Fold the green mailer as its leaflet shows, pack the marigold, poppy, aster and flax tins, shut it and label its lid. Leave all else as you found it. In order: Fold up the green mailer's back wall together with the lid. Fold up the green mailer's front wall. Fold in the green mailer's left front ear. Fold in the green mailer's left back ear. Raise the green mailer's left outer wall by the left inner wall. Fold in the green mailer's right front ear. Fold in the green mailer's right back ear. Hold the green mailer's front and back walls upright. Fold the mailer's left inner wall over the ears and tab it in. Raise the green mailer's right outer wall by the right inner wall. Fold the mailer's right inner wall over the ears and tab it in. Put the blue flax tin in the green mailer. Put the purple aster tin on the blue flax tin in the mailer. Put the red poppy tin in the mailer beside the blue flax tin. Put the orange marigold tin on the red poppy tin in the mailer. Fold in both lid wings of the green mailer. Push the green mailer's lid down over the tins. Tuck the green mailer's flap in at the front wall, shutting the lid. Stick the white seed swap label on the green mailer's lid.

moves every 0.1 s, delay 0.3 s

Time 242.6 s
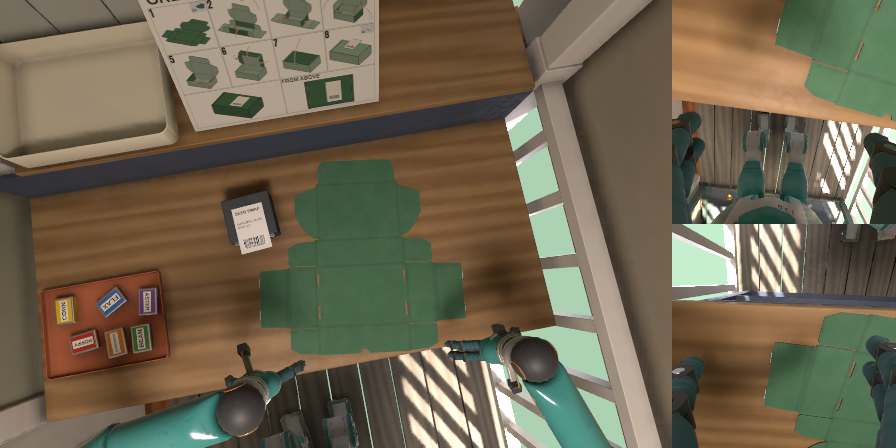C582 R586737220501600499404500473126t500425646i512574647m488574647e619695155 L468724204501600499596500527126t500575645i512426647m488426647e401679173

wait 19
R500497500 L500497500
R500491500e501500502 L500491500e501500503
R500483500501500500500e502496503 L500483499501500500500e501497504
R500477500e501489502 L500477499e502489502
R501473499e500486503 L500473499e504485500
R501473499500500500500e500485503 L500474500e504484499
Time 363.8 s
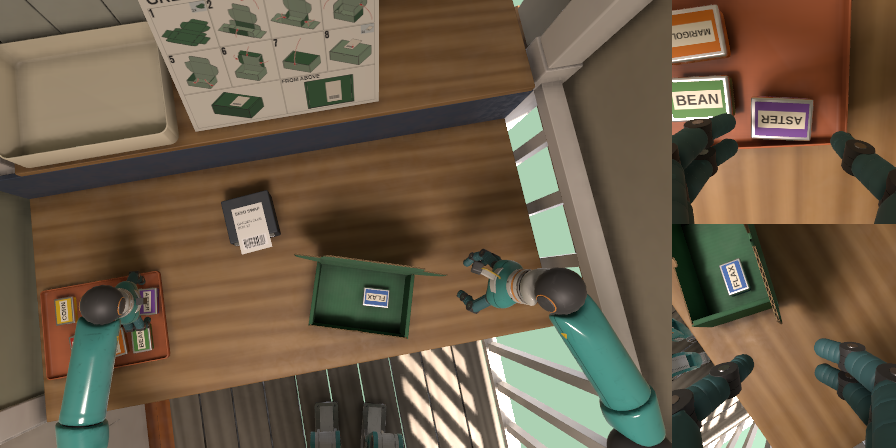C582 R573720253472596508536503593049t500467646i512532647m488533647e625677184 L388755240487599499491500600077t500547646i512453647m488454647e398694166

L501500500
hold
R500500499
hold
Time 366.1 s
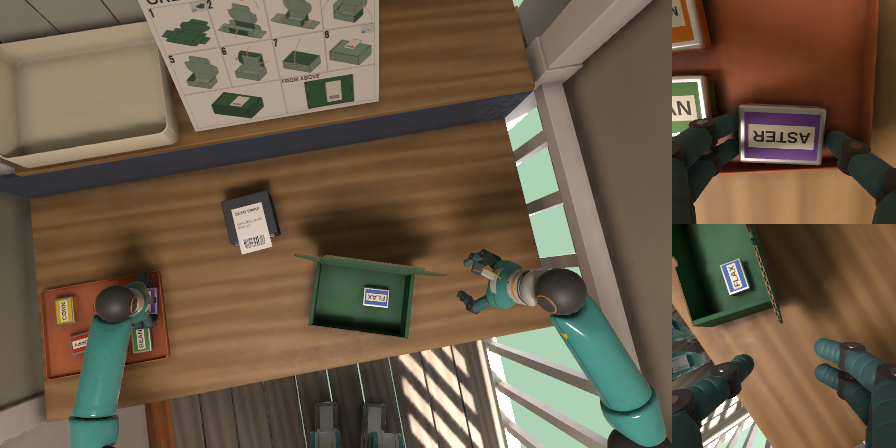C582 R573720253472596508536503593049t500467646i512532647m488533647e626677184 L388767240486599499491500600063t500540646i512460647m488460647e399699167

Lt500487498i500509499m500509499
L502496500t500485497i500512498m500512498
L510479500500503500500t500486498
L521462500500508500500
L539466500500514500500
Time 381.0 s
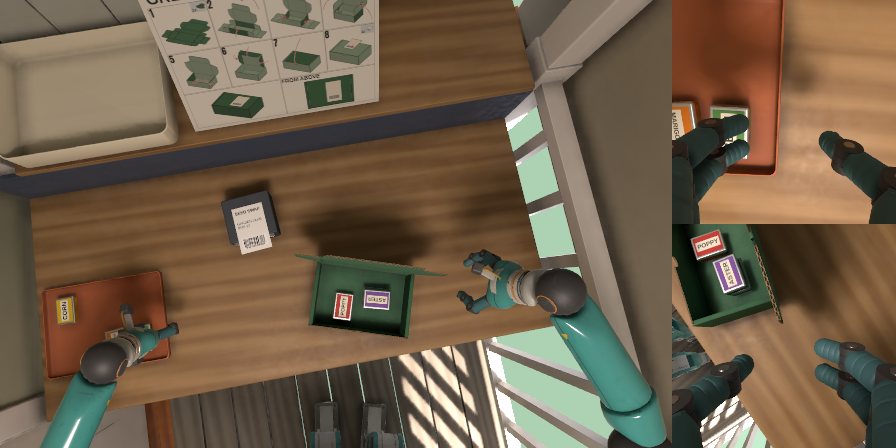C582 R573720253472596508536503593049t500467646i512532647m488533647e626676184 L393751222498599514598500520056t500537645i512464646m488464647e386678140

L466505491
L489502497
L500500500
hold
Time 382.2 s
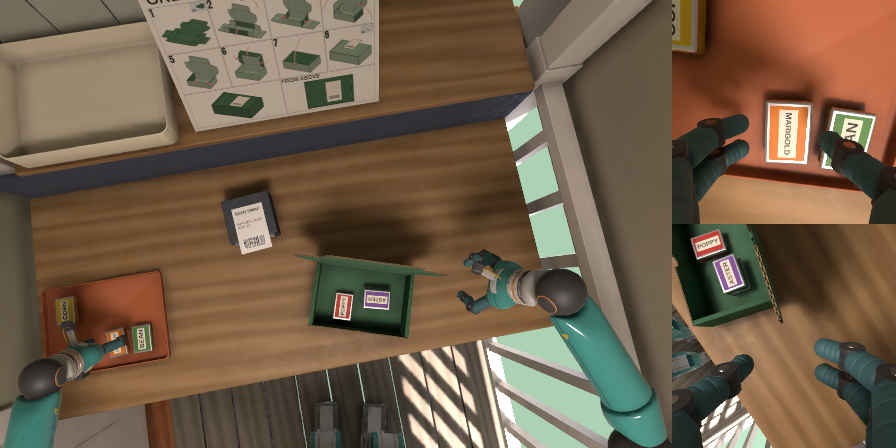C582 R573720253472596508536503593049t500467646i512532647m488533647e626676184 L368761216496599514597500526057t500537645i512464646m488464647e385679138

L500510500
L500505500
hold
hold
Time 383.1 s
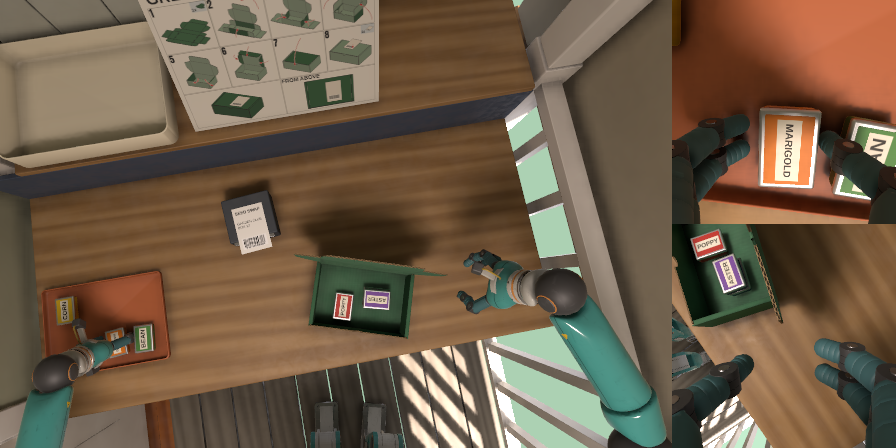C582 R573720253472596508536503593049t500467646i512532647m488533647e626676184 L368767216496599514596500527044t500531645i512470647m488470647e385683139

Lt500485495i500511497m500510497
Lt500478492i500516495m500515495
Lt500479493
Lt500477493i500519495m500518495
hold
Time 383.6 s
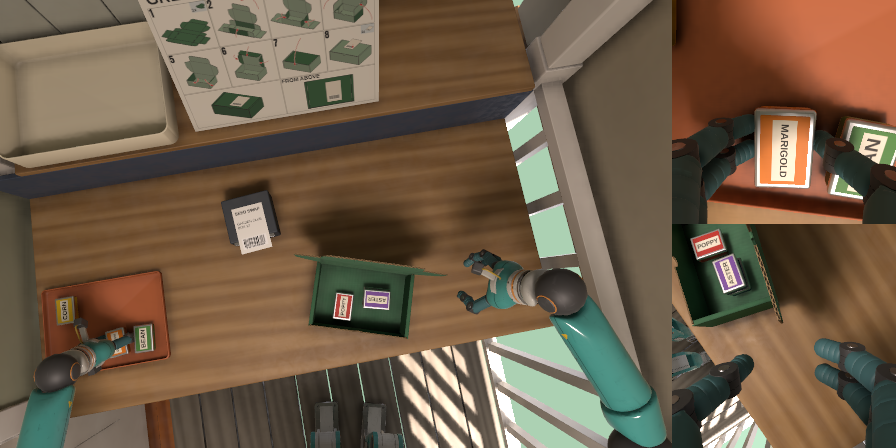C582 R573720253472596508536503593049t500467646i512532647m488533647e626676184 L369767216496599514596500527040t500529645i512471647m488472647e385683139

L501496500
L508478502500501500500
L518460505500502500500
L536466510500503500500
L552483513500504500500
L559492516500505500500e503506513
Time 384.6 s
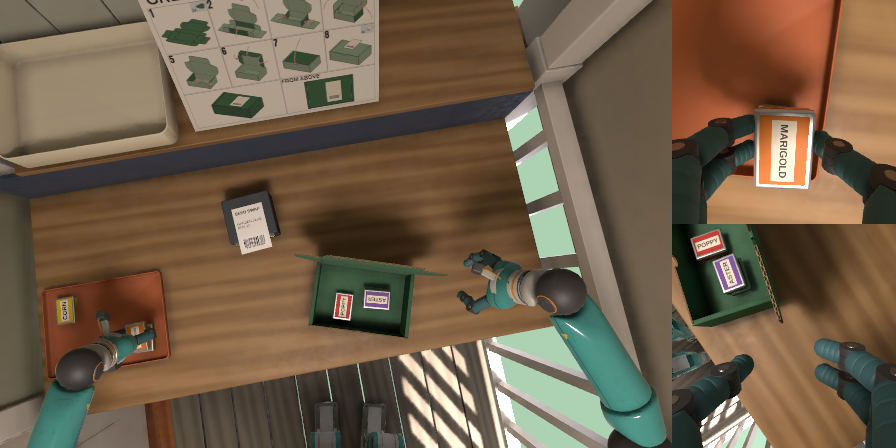C582 R573719253472596508536503593049t500467646i512532647m488533647e625676184 L394752223497599514598500519040t500529645i512471647m488472647e386679143

L559492516500505500500
L560492516500505500500
R500500500 L560492515500505499500
L559492515500505499500
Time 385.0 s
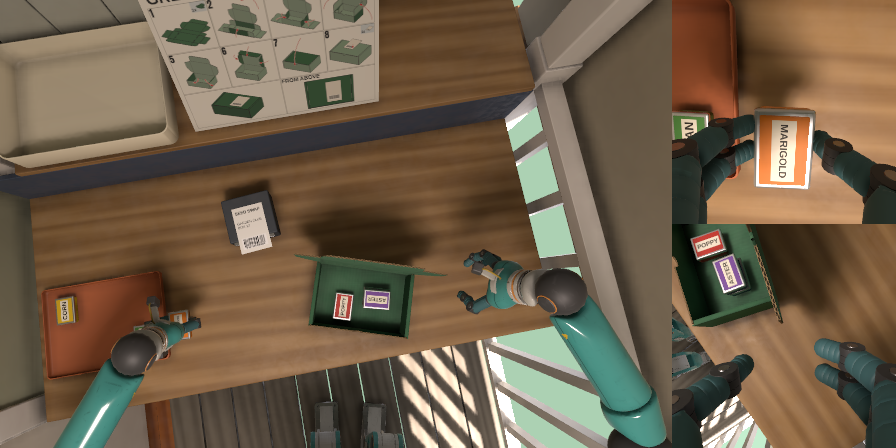C582 R573720253472596508536503593049t500467646i512532647m488533647e626676184 L423748231498599514599500512040t500529645i512471647m488472647e391687156

L559493514500505500500
L561493512500505500500e533506536
L561494508500505500500
L561495505500505500500
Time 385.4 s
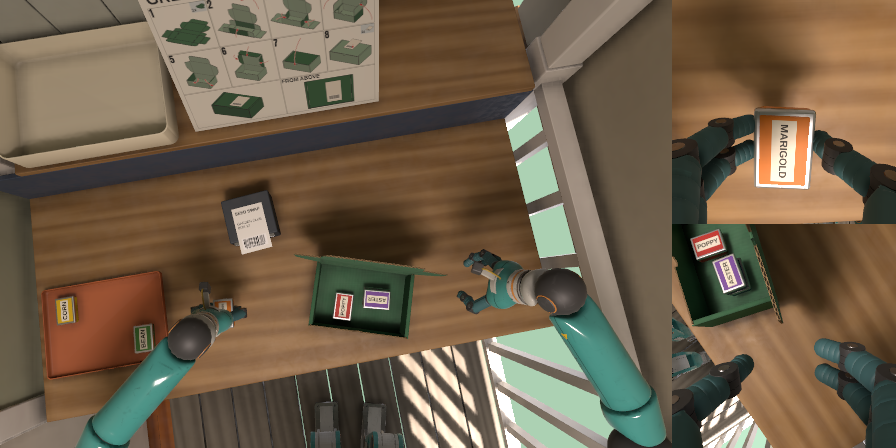C582 R573720253472596508536503593049t500467646i512532647m488533647e626676184 L446745237500599514600500505040t500529645i512471647m488472647e402693172

L561497502501504500500
L562498499501504499500
L562499497500505499500
L561502496500505500500
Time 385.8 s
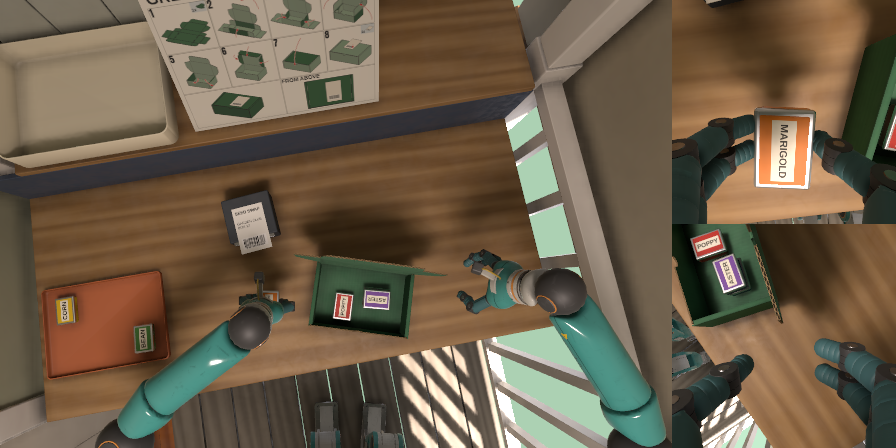C582 R573720253472596508536503593049t500467646i512532647m488533647e626677184 L476743240500599514600500497040t500529645i512471647m488472647e418695186

L558507495500505500500
L542527496
L523544498500502499500
L508543499
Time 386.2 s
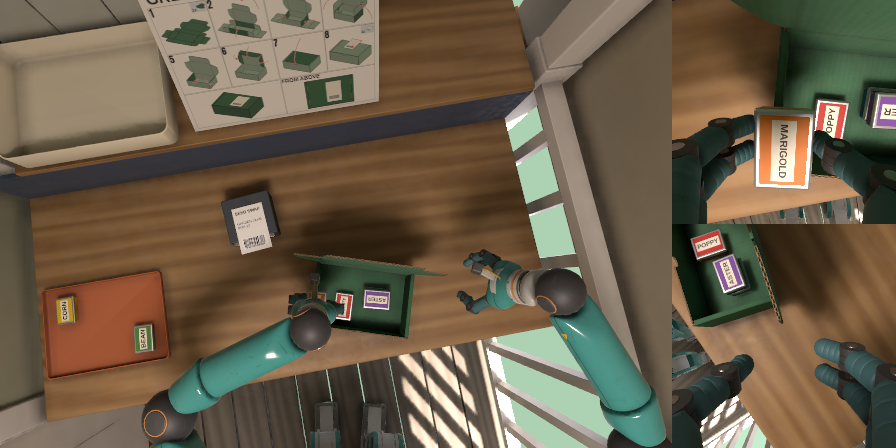C582 R573720253472596508536503593049t500467646i512532647m488533647e626677184 L503744239501599514599500489040t500529645i512471647m488472647e437697195

L501530500
L499515500501500500500
hold
hold
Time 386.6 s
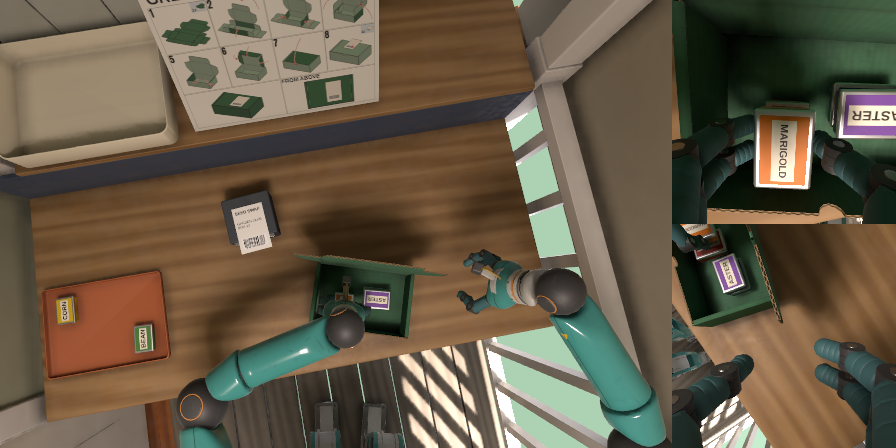C582 R573720253472596508536503593049t500467646i512532647m488533647e626677184 L509759238502599513599500488040t500529645i512471647m488472647e442706195

L500500500
Lt500483495i500514496m500513497
L500501500t500494499i500505499m500505499
L500501500t500501500i500499500m500499500
L500501500t500502500i500498500m500498500
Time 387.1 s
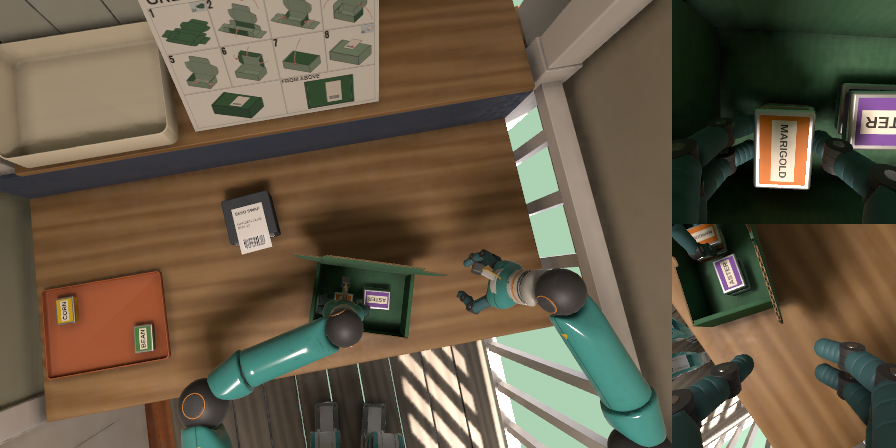C582 R573720253472596508536503593049t500467646i512532647m488533647e626677184 L509762238502599514599500488041t500529645i512471647m488472647e442706195

Lt500503500i500497500m500497500
L500499500t500503500i500496500m500496500
L500494500t500506500i500494500m500494500
L500473500t500504500i500496500m500496500
L499451500
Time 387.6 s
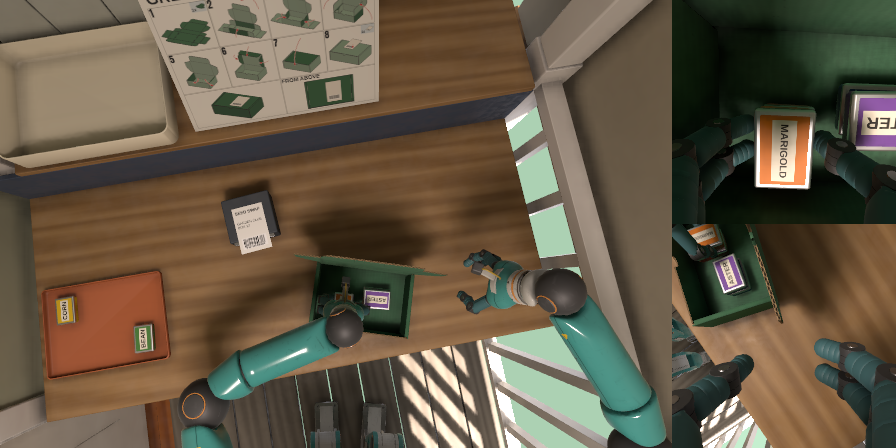C582 R573720253472596508536503593049t500467646i512532647m488533647e626677184 L509762238502599514599500488047t500532646i512469647m488469647e442707194

L495442500
L488444500
L472456500
L456468500499501500500
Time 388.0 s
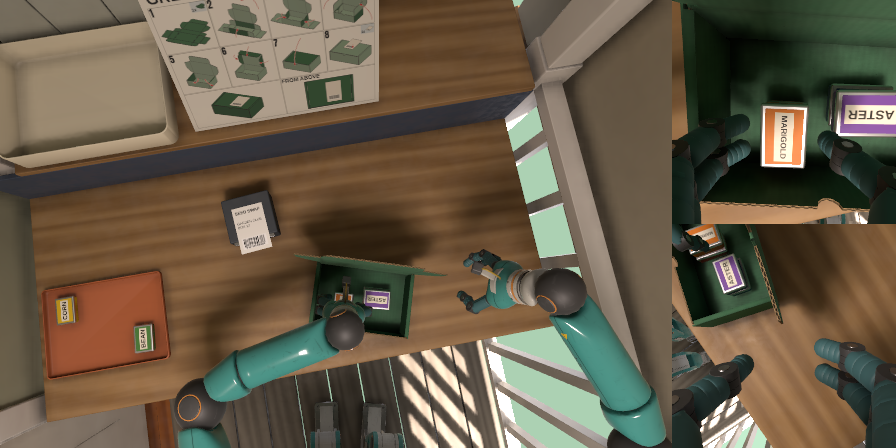C582 R573719253472596508536503593049t500467646i512532647m488533647e626677184 L509747238502599515599500488055t500536646i512464647m488465647e441697196

L448476503499506500500
L450479508500512500500
L462485515501521499500
L475490521501528498500
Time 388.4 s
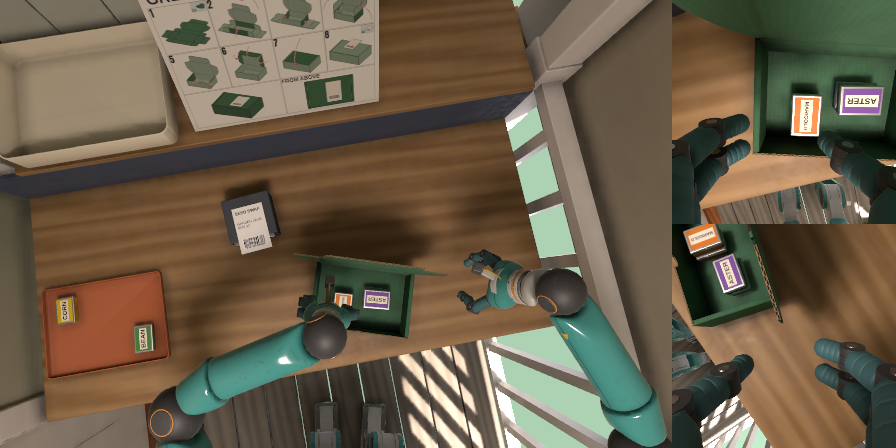C582 R573720253472596508536503593049t500467646i512532647m488533647e626677184 L494729238503599514599499486055t500537646i512464647m488465647e428689192

L484493523500532498500
L490494524501532498500
L492495523502532498500
L492495523501533497500
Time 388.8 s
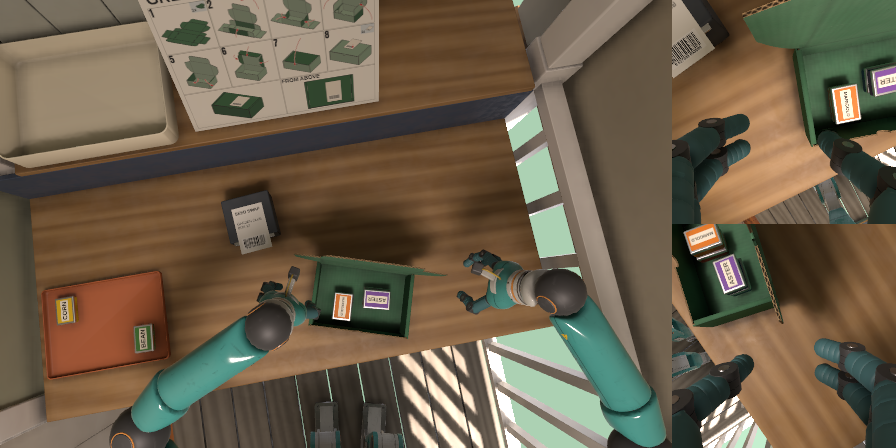C582 R573720253472596508536503593049t500467646i512532647m488533647e626677184 L480723245510599513588497453055t500537646i512464647m488465647e422686188

L492495523501533497500
L492496523502532498500
L492495524502532498500
L492495522501530498500
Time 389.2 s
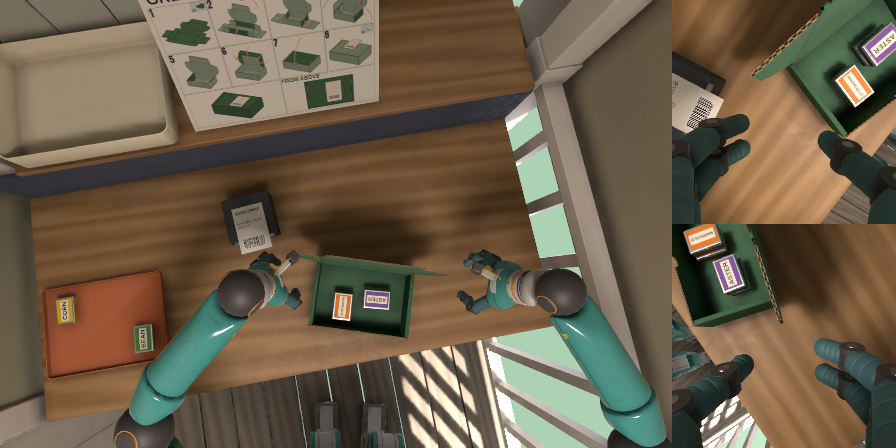C582 R573720253472596508536503593049t500467646i512532647m488533647e626677184 L476721255520598507556495417055t500537646i512464647m488465647e427685191

L495497513501519499500
hold
hold
hold
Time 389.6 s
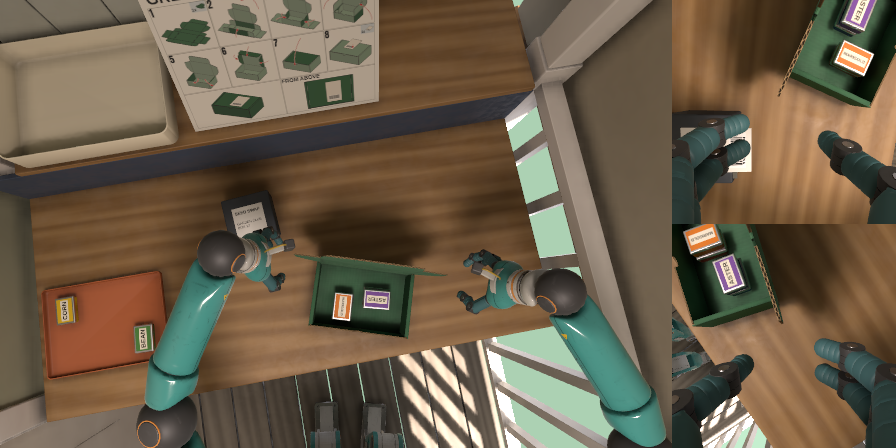C582 R573720253472596508536503593049t500467646i512532647m488533647e626677184 L473719265525597499515495401055t500537646i512464647m488465647e438681196

R491503502t500505500i500496500m500496500 L510503500t500496500i500505500m500505500
R482506505t500506500i500495500m500495500 L520506500t500495500
R478507506t500506500i500495500m500495500 L524508500t500495500i500505500m500505500
R478506506t500506500i500495500m500495500 L524507500t500495500i500506500m500506500
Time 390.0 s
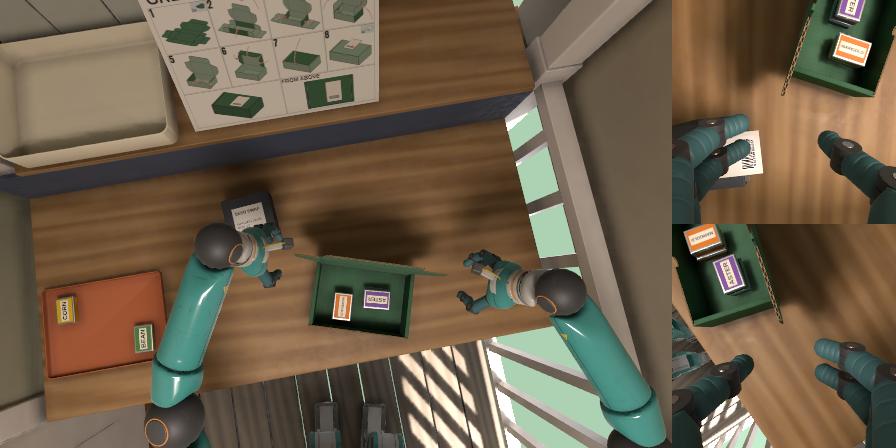C582 R571720253472596508536503593048t500467646i512532647m488533647e625677184 L474719265525597500513496401054t500536646i512465647m488465647e438681196

R478505505t500506500i500495500m500495500 L524506499t500495500i500506500m500506500
R480505505t500506500i500495500m500495500 L522505499t500494500i500506500m500506500
R488504503t500506500i500495500m500495500 L514503499t500494500i500506500m500506500
Rt500506500i500495500m500495500 L504501500t500494500i500506500m500506500
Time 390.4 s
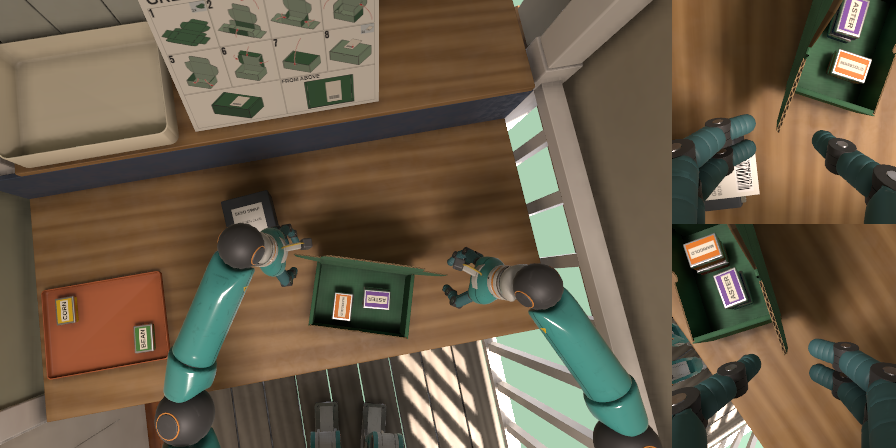C582 R563722255472596507536503593035t500474646i512526647m488527647e618678188 L483722265525597499512496401042t500530646i512471647m488471647e443683197

R500500500t500506500i500495500m500495500 L500500500t500494500i500506500m500506500
Rt500506500i500495500m500495500 Lt500494500i500506500m500506500
Rt500506500i500495500m500495500 Lt500494500i500506500m500506500
Rt500506500i500495500m500495500 Lt500494500i500506500m500506500
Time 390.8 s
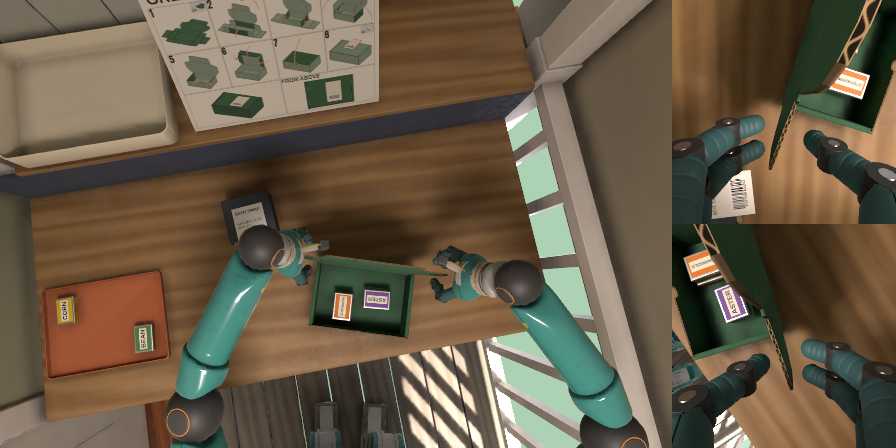C582 R559724256472596508536503593022t500482646i512520647m488521647e616679189 L488723265525597499513496401028t500523646i512478647m488478647e445683198

Rt500506500i500495500m500495500 Lt500494500i500506500m500506500
Rt500506500i500495500m500495500 Lt500494500i500506500m500506500
Rt500501500i500495500m500495500 Lt500494500i500506500m500506500
Ri500495500m500497500 Lt500494499i500506499m500501499
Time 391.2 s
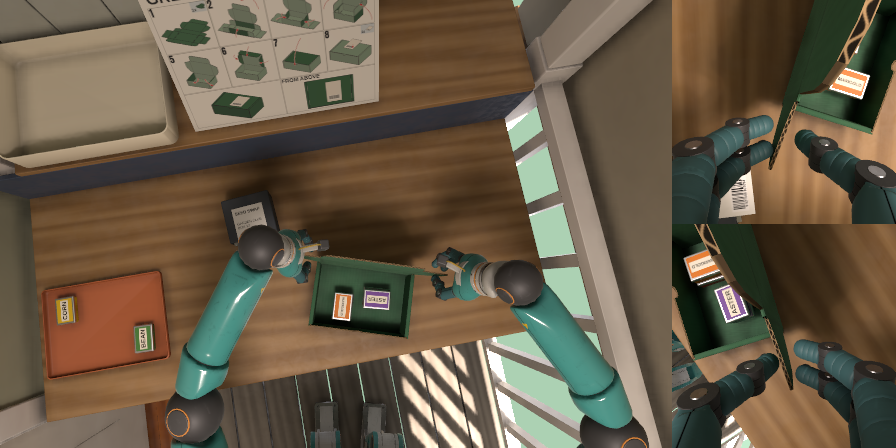C582 R558724256472596508536503593009t500489646i512515647m488515647e616679189 L488723265525597499513496401014t500516646i512485647m488485647e445683198

Rt500499499i500495500m500500499 Lt500494500i500506499m500499499
Ri500495500 Lt500496498i500504498m500506498
Rt500507497i500497498m500495498 Lt500489494i500509496m500515495
Rt500516493i500492495m500488496 Lt500481489i500515492m500521491
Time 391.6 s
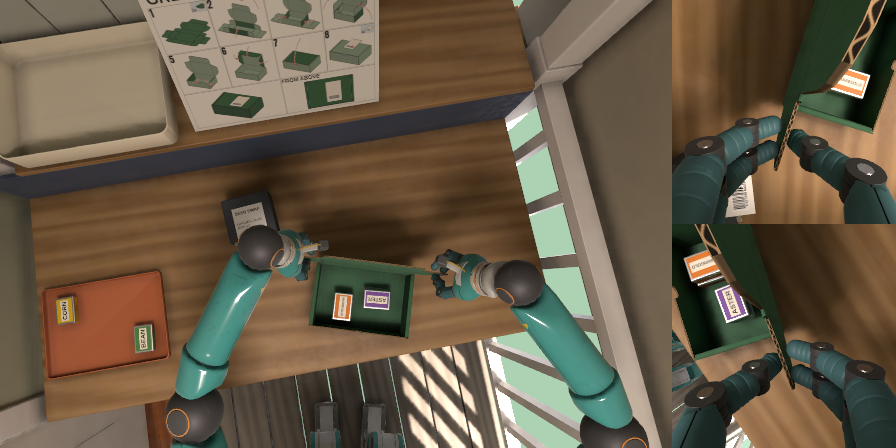C582 R559724256472596508536503593003t500490646i512508647m488512647e616679189 L488723265525597499512496401001t500509646i512493647m488488647e445683198

Rt500522488i500486492m500482493 Lt500479488i500515492m500520491
R500500499500502500500t500522488i500485492m500481492 L500500499500498500500t500479488i500515492
R499499497500512500500 L500499497500489500500
R498499494500523499500 L500499494501478501500
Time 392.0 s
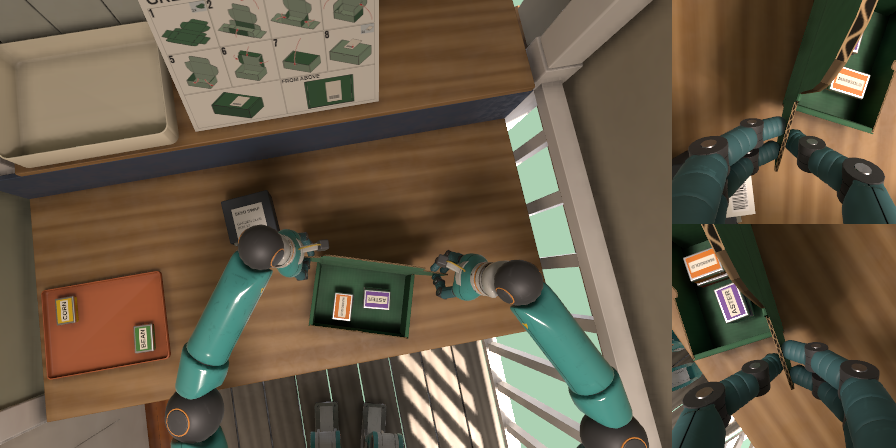C582 R558724256472596508536503593000t500493645i512506646m488511646e616679189 L488723265525597499512496401000t500507645i512495645m488491647e445683198

R496499492500530499500i500485492 L501499492501470501500
R496499492499533499500 L502499491500467500500
R494500492499533500500 L503499491500466500500e487506495
R493499493499533500500 L505500491500467501500
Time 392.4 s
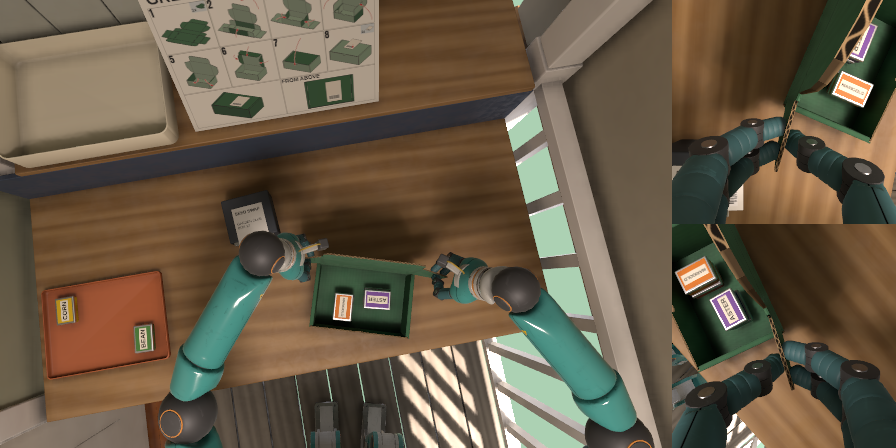C582 R558724254476596514556502582000t500494645i512506645m488511646e619677188 L488723263523597506534497406000t500507645i512495645m488491647e438685196

R492499493499532499500 L506500492500468501500
R492500494499531499500i500486493m500480490 L506500492500469501500
R491500496499531499500 L507499493500469500500
R491500496500531500500 L508499494501469500500
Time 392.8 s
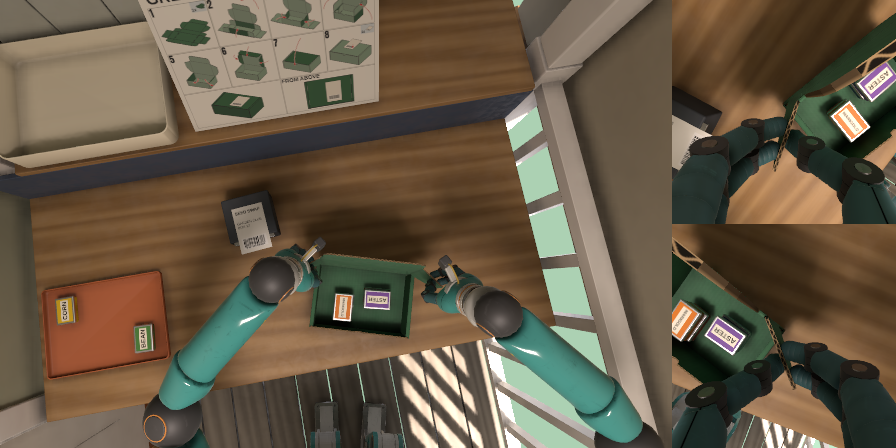C582 R556723251487596523589501546000t500493645i512505645m488511647e618674188 L490723259516597516575498433000t500507645i512495645m488491647e434687194

R490501494502531500500 L508500493503469500500
R490502492505530499500 L508501490506470499500
R489502492506528500500 L508501489507472498500
R490503491508526500500 L507503489508474497500
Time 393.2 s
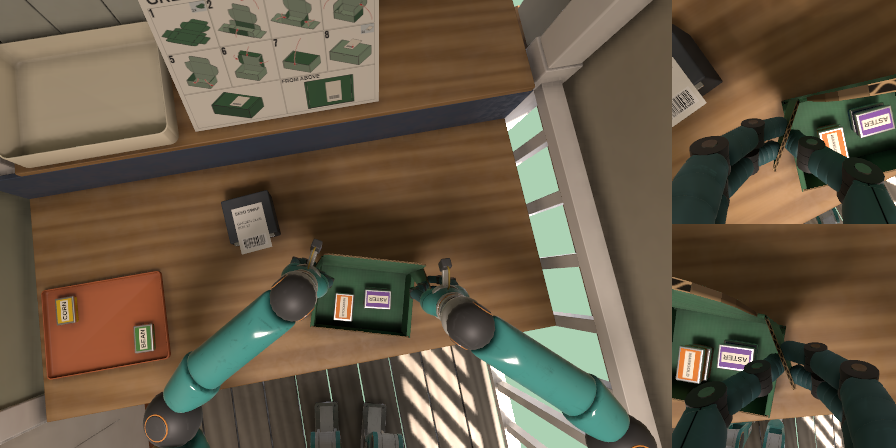C582 R552724249501596528600499497000t500493645i512505645m488511646e612672190 L493723256505597523598500479000t500507645i512495645m488490647e436686195

R491507483514519500500 L504506482514481496500i500513493m500520490
R493511474520511499500i500487494 L500510473520489496500
R495514469522505498500 L498513469522496495500
R496517469522502498500e501505501 L497516469522499495500
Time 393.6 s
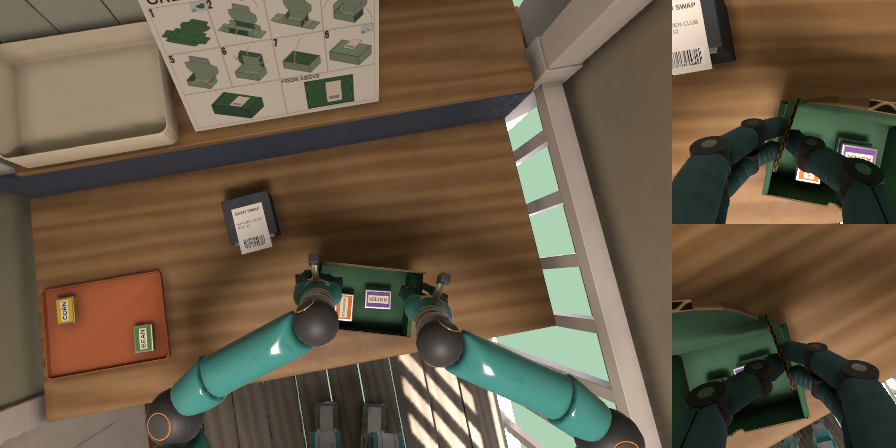C582 R548725245513592536593501464000t500493645i512505645m488511646e609671191 L496724252498594535599498513000t500507645i512495645m488491647e433689194

R496521471522501499500 L496520470522500496500
R497522473521501499500 L497521472522501496500
R498516481515500499500 L498515480516501497500
R498510490509500500500e490505504 L499510489508500498500
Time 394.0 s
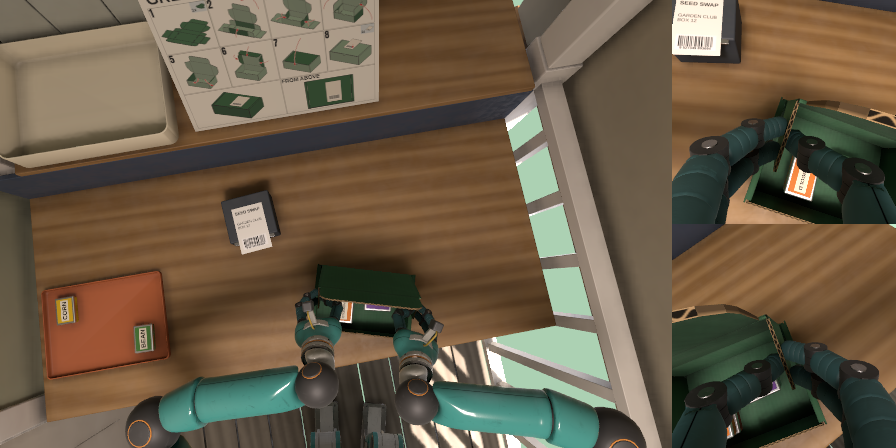C582 R546731233517575564591512461000t500493645i512505645m488511646e609674192 L495730240500577563598487516000t500508645i512495645m488491647e421697187

R499507494506500500500e491500503 L500507495505500498500
R499507494505500500500e491501503 L500507495505500498500
R499507494505500500500e490503502 L499507495505500499500
R499507495505500500500e491503502 L502507494505501499500e499500499
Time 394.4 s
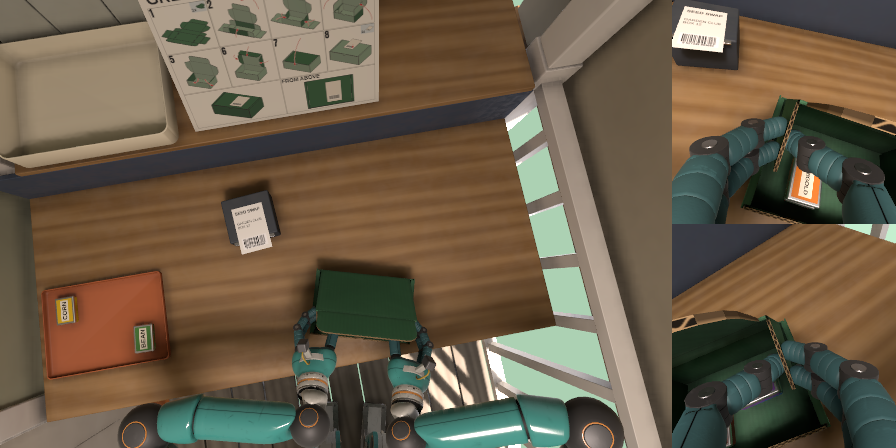C582 R545737226517559579592520465000t500493645i512505645m488511646e604678194 L494736232504562578597480511000t500507645i512495645m488491647e417704184

R500507495504500500500e491503503 L507507492505502498500e505473508
R499508494504500500500e490504503 L504508493505501498500e509449515
R499505496504500500500e491503502 L496504497504500499500e509446511
R499504497502500500500m500479490e495502502 L494503499e505470504
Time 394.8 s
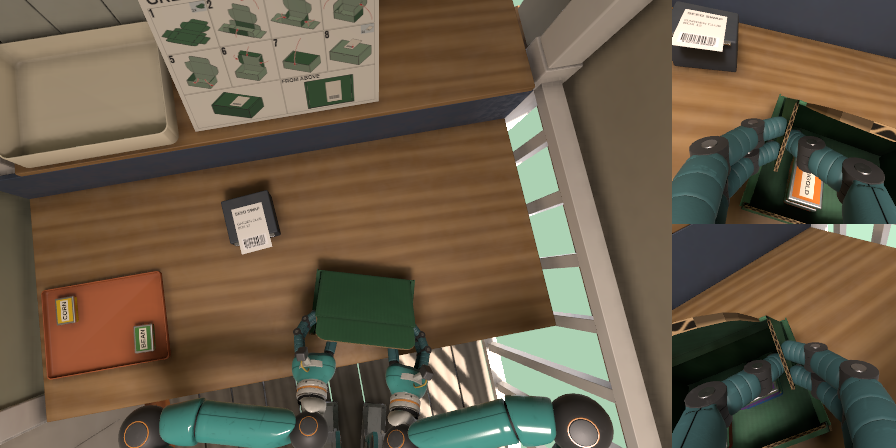C582 R545739224517553583592522467000t500494645i512505645m488511646e601679195 L494739230505556583597478509000t500507645i512495645m488491647e417701184

L496501500500499500500e501491501
hold
hold
hold
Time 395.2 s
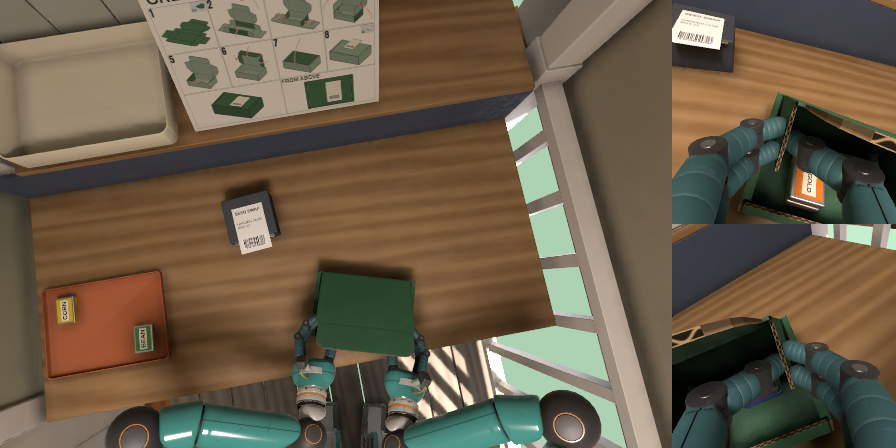C582 R545741222517549586592523468000t500494645i512506646m488511646e598680196 L494740229506552585597477508000t500507645i512495645m488491647e420687187

Rt500513494i500492497m500487494
R500500501t500502499i500499499m500498499e499496500
Rt500499500i500501500m500501500e498494500
Rt500498500i500502500m500502500 Lt500479488i500513495
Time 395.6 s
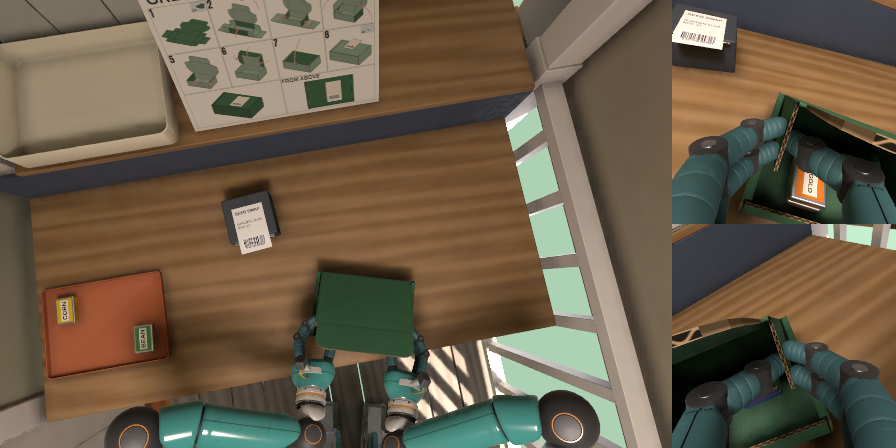C582 R545741222517549586592523468000t500494645i512506646m488511647e598680196 L494740229505552585597477508000t500507645i512495645m488491647e420687187

Rt500497500i500503500m500503500
Rt500493500i500507500m500505499
Rt500484500i500516500m500514499
Rt500478500i500522501m500520499
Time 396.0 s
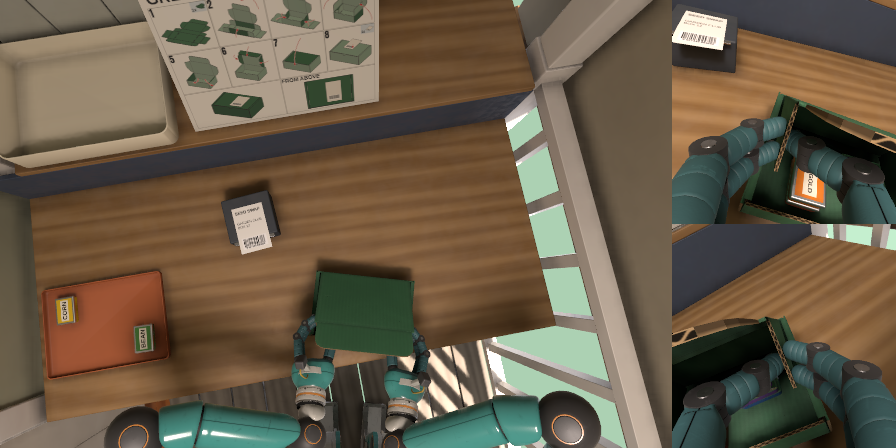C582 R545741222518549585592523468004t500491645i512508646m488515647e597678196 L494740229505552585597477508000t500507645i512495646m488491647e420687187

Rt500474500i500524501m500528498
Rt500473500i500528500m500527499
Rt500477500i500524500m500520500
Rm500509501
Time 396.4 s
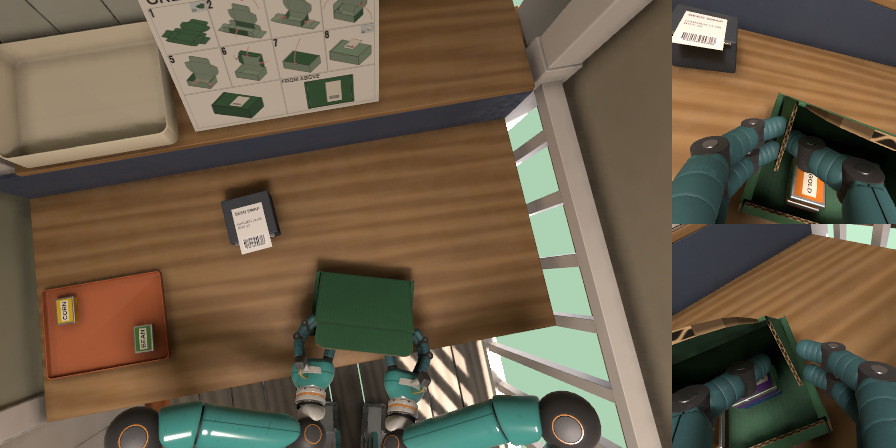C582 R545741223517549585592523468038t500473646i512525647m488531647e597678196 L494740229505552585597477508000t500507645i512495646m488491647e420687187

hold
hold
hold
hold
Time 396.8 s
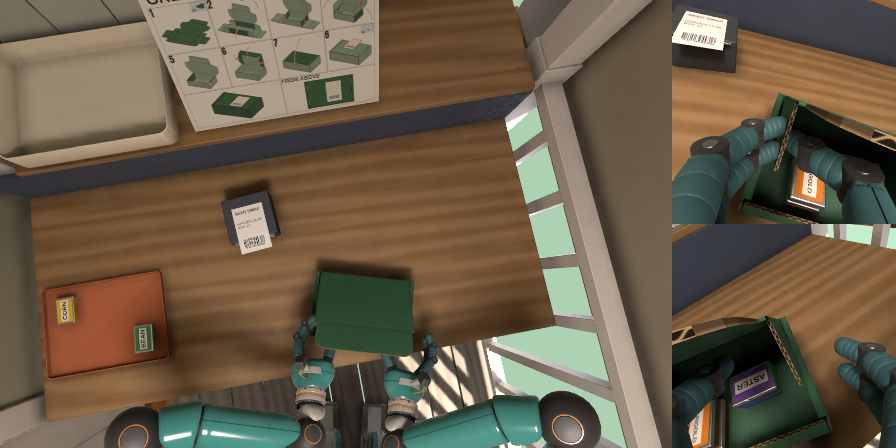C582 R545741223517549585592523468090t500446646i512553647m488553647e597678196 L494740229505552585597477508000t500507645i512495646m488491647e420687187

hold
R500499500e497494500
Re495491500
Re495491500
R500496494494500501500e500481498
R500485479479500502500e515465491
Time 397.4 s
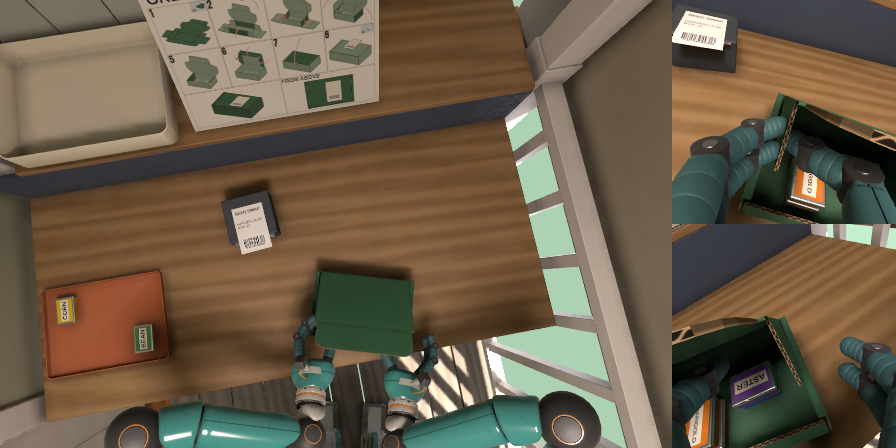C582 R545741223517549585592523468090t500446646i512553647m488553647e596676196 L494740229505552585597477508000t500507645i512495646m488491647e420687187

R509481472468500503500
R530492480469499504500e561483474
R546503493476499504500
R547501503488498503500
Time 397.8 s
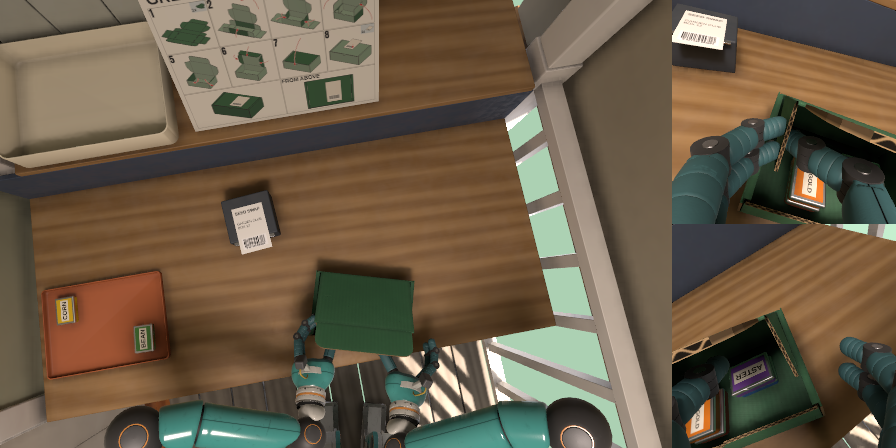C582 R545737217517565574591518464090t500446646i512553647m488553647e603664192 L493740229505552585597477508000t500507645i512495646m488491647e420686187

R537495512495495504500
R525494525496488507500
R517495537495482510500
R511496542495479512500e525503474
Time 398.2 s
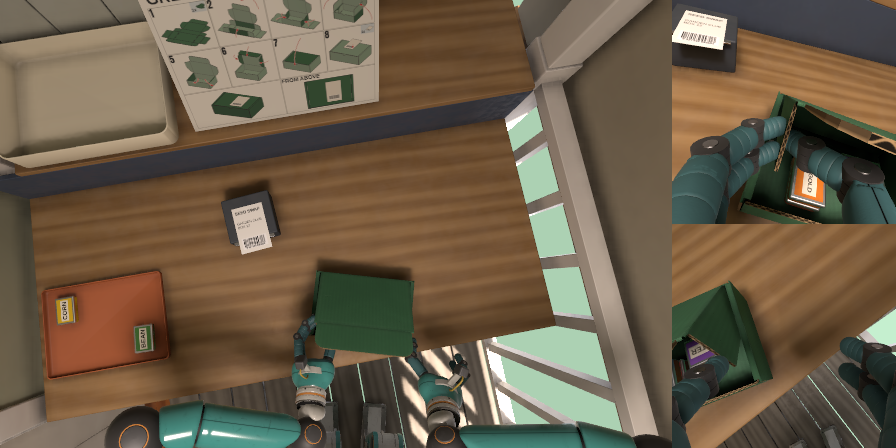C582 R564736215510585552592512463090t500446646i512553647m488553647e629663178 L494740229505552585597477508000t500507645i512495646m488491647e420687187

R504496542496477513500e512504486
R496497542497475512500e502506500
R488499540498475511500
R478501535500475509500
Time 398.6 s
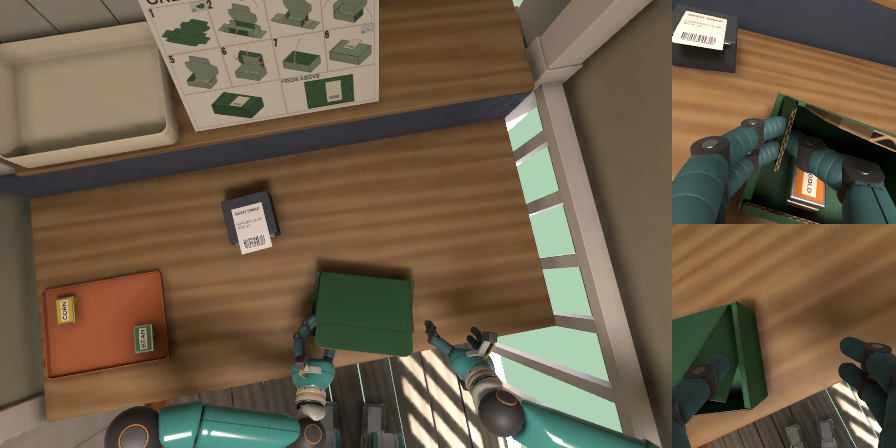C582 R568735229485588544596524485090t500446646i512553647m488553647e641665167 L494740229505552585597477508000t500507645i512495646m488491647e420687187

R472504529501476506500
R468504526502477505500
R467505524503478504500
R467506524503478504500
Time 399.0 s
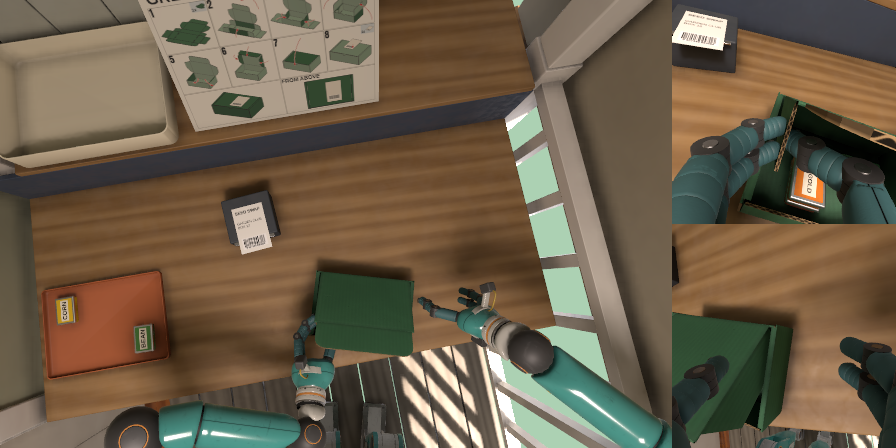C582 R561735245457585530590538519090t500446646i512553647m488553647e635672175 L494740229505552585597477508000t500507645i512495646m488491647e420687187

R466506523502479505500
R464509519500482505500
R464512514497486504500
R464517505493492503500
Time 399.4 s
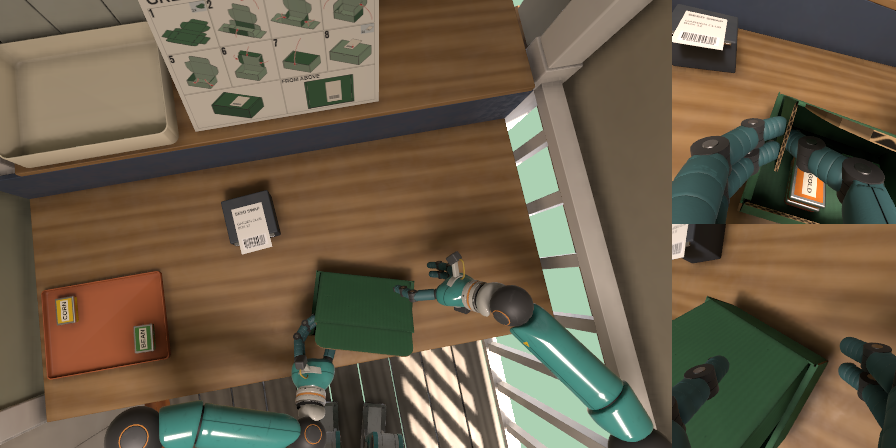C582 R544738256442580513573544551090t500446646i512553647m488553647e620683187 L494740229505552585597477508000t500507645i512495646m488491647e420687187

R470519498491497502500
R484518492492500501500
R495514489494501500500
R499510487495500500500
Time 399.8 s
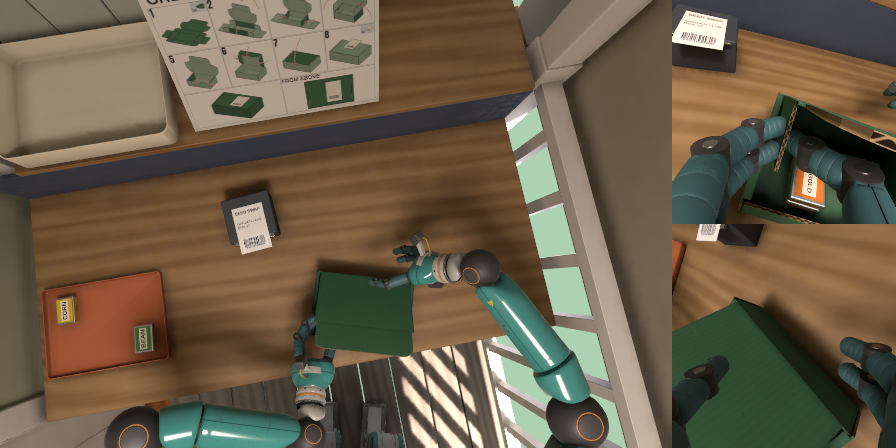C582 R528744258437578497563553556090t500446646i512553647m488553647e601691195 L494740229505552585597477508000t500507645i512495646m488491647e420687187

R500506489496500501500
hold
R500500499499500500500
hold
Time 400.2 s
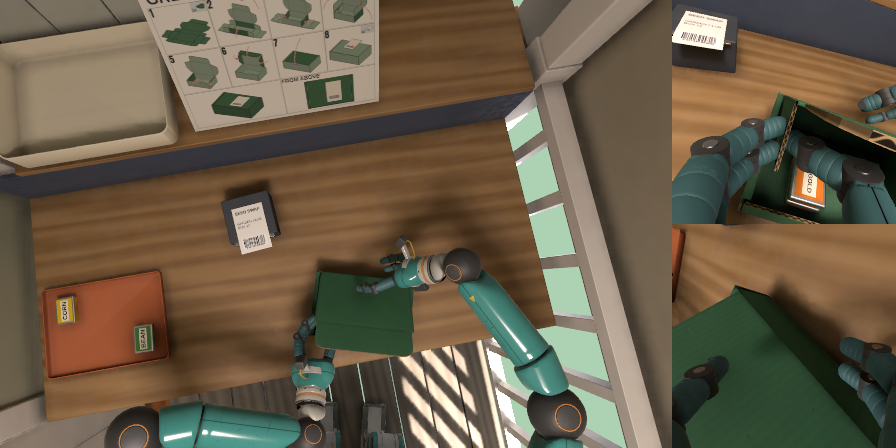C582 R527749253437577491563558552090t500446646i512553647m488553647e602694194 L494740229505552585597477508000t500507645i512495646m488491647e420687187

hold
R499501501500499500500 Lt500487493i500508496m500513494
R498501501500498499500 L500500500t500498499i500501499m500502499
R498501501501498499500 Lt500501500i500499500m500499500
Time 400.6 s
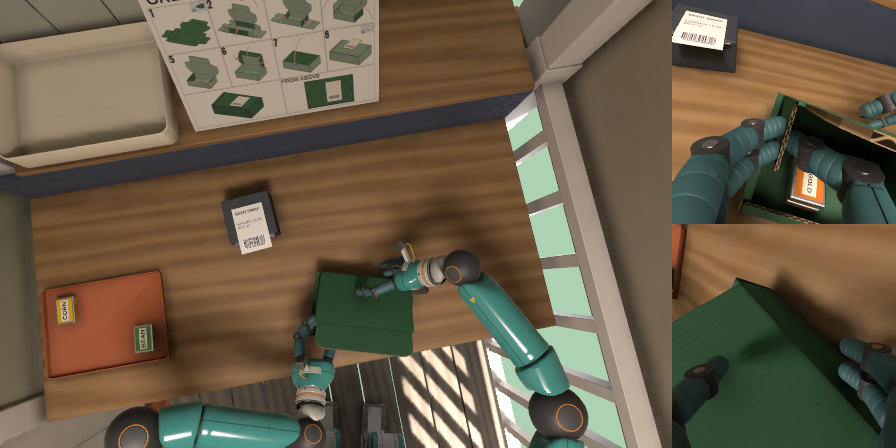C582 R527749253437577490563559551090t500446646i512553647m488553647e602694194 L494740229505552585597477508000t500507645i512495646m488491647e420687187

Lt500502500i500498500m500498500
L501499501t500503500i500497500m500497500
L500498499498500500500t500506500i500492500m500495499
L497491488487500501500t500514500i500484500m500486499
